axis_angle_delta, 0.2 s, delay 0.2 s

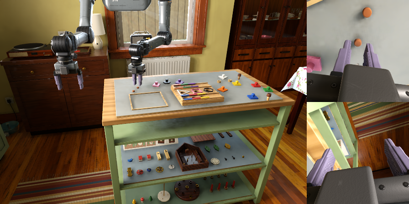R 596 -277 146, 0 0 -100, 0 -100 0, 94. L 338 50 49, 0 0 -100, -38 -92 0, 26. Base. Camera 1576 74 542, -89 5 -45, 6 100 -1

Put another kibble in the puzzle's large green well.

right position: 0.0 0.0 0.0
left position: 0.1 0.0 -1.7; rotation: -0.50 -0.85 0.16 0.1
base: 0.0 0.0 0.0
